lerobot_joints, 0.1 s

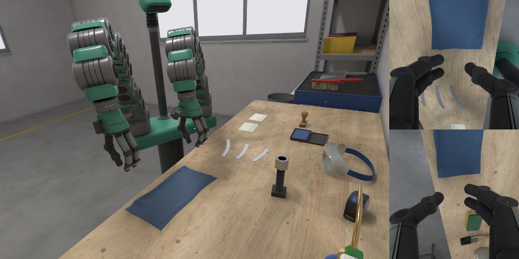R joints 27 15 -3 7 10 33 -43, 715 -442 1073, 14 5 -99, 91 38 15, 31, tips 0 -25 145, 12 23 147, -12 23 147. L joints -35 18 -1 5 -5 35 54, 656 -187 1035, 9 4 -99, -94 -32 -10, 31, tips 0 25 145, 12 -23 147, -12 -23 147. Camera 1289 -544 1400, -79 45 -41, 52 85 -6
{"right_j1.pos": 27.1, "right_j2.pos": 15.4, "right_j3.pos": -3.2, "right_j4.pos": 7.4, "right_j5.pos": 10.3, "right_j6.pos": 32.6, "right_j7.pos": -42.9, "right_grip.pos": 25, "right_thumb_x.pos": 0.0, "right_thumb_y.pos": -24.7, "right_thumb_z.pos": 145.3, "right_index_x.pos": 11.5, "right_index_y.pos": 23.4, "right_index_z.pos": 146.6, "right_middle_x.pos": -11.5, "right_middle_y.pos": 23.5, "right_middle_z.pos": 146.9, "left_j1.pos": -35.1, "left_j2.pos": 18.4, "left_j3.pos": -0.5, "left_j4.pos": 4.5, "left_j5.pos": -4.5, "left_j6.pos": 34.6, "left_j7.pos": 53.8, "left_grip.pos": 25, "left_thumb_x.pos": 0.0, "left_thumb_y.pos": 25.0, "left_thumb_z.pos": 145.5, "left_index_x.pos": 11.5, "left_index_y.pos": -23.4, "left_index_z.pos": 146.9, "left_middle_x.pos": -11.5, "left_middle_y.pos": -23.4, "left_middle_z.pos": 146.7}

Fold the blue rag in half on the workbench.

{"right_j1.pos": 27.1, "right_j2.pos": 15.4, "right_j3.pos": -3.2, "right_j4.pos": 7.3, "right_j5.pos": 10.3, "right_j6.pos": 32.7, "right_j7.pos": -42.9, "right_grip.pos": 25, "right_thumb_x.pos": 0.0, "right_thumb_y.pos": -25.0, "right_thumb_z.pos": 145.5, "right_index_x.pos": 11.5, "right_index_y.pos": 23.7, "right_index_z.pos": 146.7, "right_middle_x.pos": -11.5, "right_middle_y.pos": 23.3, "right_middle_z.pos": 147.0, "left_j1.pos": -33.9, "left_j2.pos": 20.5, "left_j3.pos": 0.5, "left_j4.pos": 2.9, "left_j5.pos": -3.2, "left_j6.pos": 34.9, "left_j7.pos": 48.6, "left_grip.pos": 25, "left_thumb_x.pos": 0.0, "left_thumb_y.pos": 25.1, "left_thumb_z.pos": 145.5, "left_index_x.pos": 11.5, "left_index_y.pos": -24.2, "left_index_z.pos": 146.6, "left_middle_x.pos": -11.5, "left_middle_y.pos": -23.3, "left_middle_z.pos": 146.7}
